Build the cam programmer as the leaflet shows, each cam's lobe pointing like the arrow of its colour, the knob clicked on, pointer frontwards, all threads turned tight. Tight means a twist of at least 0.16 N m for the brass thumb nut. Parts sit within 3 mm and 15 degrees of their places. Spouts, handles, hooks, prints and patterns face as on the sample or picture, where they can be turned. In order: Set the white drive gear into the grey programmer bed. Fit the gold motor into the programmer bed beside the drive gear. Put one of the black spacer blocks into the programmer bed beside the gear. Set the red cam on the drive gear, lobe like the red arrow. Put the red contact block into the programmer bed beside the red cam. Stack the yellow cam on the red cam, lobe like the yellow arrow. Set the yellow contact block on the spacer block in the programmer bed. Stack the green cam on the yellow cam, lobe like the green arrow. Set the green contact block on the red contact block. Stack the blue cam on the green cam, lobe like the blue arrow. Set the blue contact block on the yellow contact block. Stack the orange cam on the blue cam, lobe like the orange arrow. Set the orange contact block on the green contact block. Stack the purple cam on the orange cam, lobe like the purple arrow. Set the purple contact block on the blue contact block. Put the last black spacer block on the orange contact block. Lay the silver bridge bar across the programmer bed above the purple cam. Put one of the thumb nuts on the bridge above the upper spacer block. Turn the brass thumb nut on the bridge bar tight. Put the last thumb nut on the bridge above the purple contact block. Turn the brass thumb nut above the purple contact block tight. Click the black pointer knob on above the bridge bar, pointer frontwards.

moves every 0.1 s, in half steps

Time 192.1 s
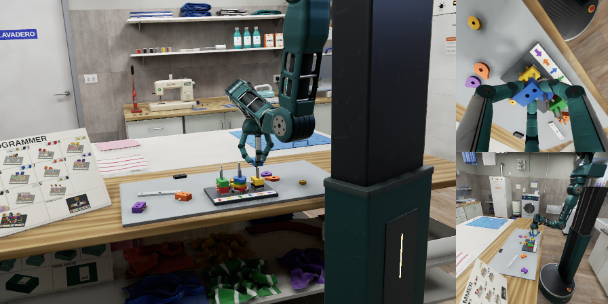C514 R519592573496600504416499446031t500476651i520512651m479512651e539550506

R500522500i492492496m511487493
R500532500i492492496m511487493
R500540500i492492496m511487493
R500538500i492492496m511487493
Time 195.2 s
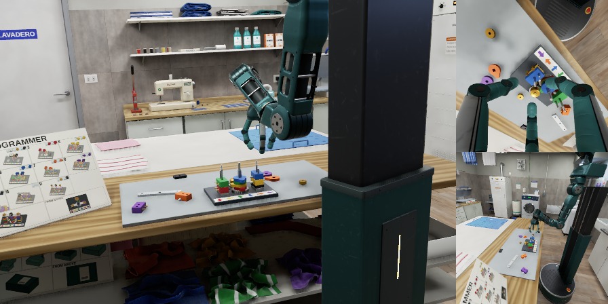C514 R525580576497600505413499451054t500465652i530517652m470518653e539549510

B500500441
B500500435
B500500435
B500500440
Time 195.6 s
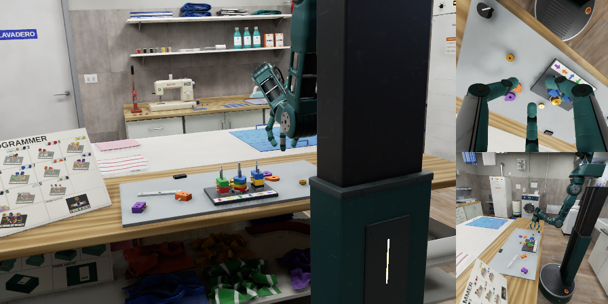C514 R545580580498600505405499469054t500465652i530517652m470518653e545549514

B500500449
B500500463
B500500480
hold
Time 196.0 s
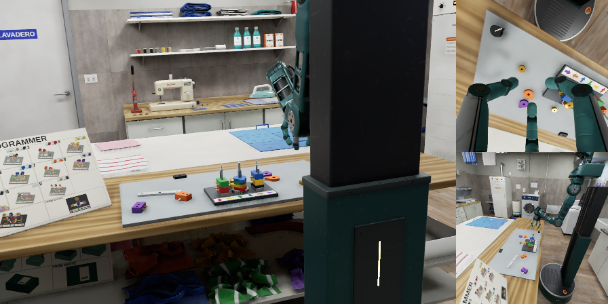C514 R555580581498600505402499478054t500465652i530517652m470518653e550549515

R497500499
hold
hold
hold
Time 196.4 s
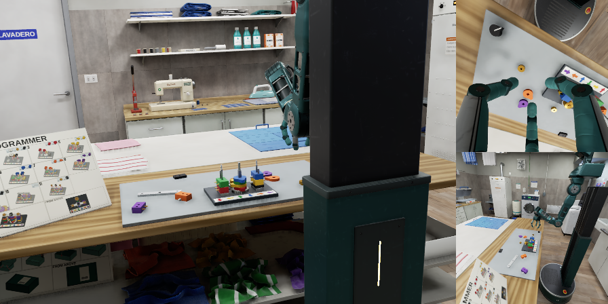C514 R554580581498600505402499478054t500465652i530517652m470518653e550549515

hold
R497504504507512501500
R494508506517528502500
R490512510531544506500
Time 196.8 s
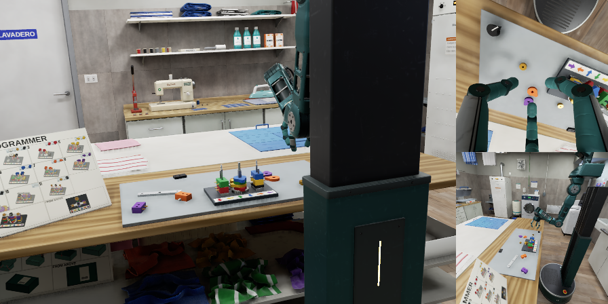C514 R553581582498599515400499492054t500465652i530517652m470518653e550550513

R487516514544558509500
R486520515550570520500
R485524518549574530500
R485526522543576540500
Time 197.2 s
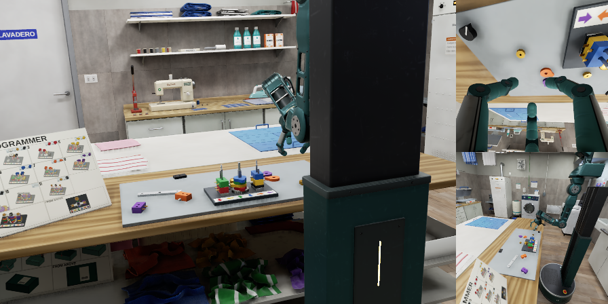C514 R550586587499587549411477540054t500465652i530517652m470518653e551551505

R485526527535578549500
R484526529522578556500
R482526529513576559500
R482524529502576561500
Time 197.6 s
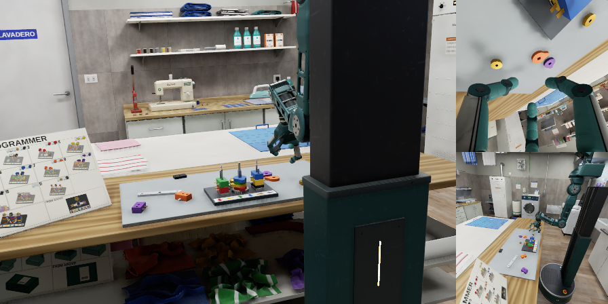C514 R546592593499578562465441573054t500465652i530517652m470518653e551551506

R483526530493576561500
R483524530483574560500
R483524530475574558500
R483522530466576549500
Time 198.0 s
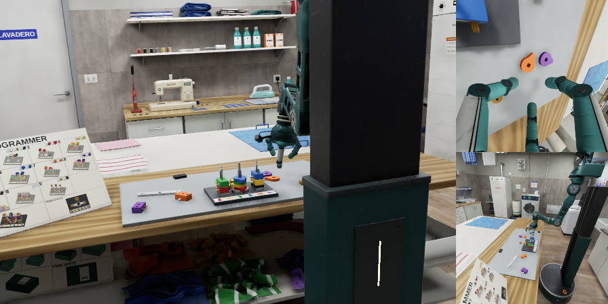C514 R542597600497586551536453581054t500465652i530517652m470518653e552549517

R483522530456576541500
R483522530451578532500
R484522529451578523500
R485522527453576515500
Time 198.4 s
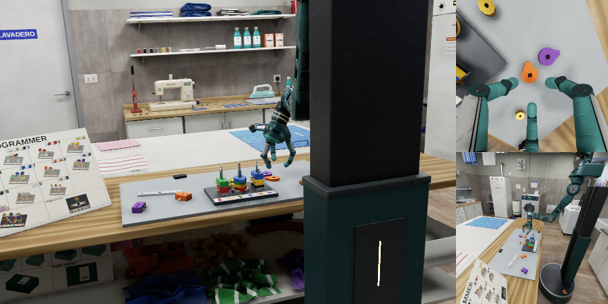C514 R538602605499598519584491553054t500465652i530517652m470518653e553542536

R487522521461570508500
R490522515472552504500
R493520508484532500500
R497512504493514499500
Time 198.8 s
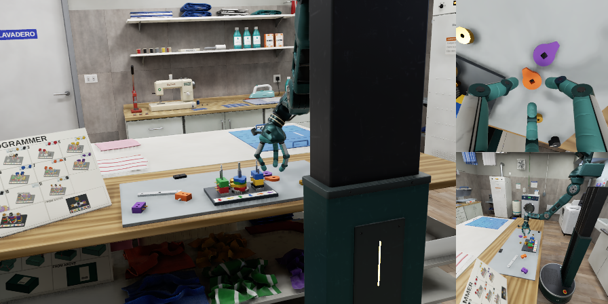C514 R536607608500600500597500523054t500465652i530517652m470518653e553535547

R500504500500504500500
hold
hold
R500516500500500500500
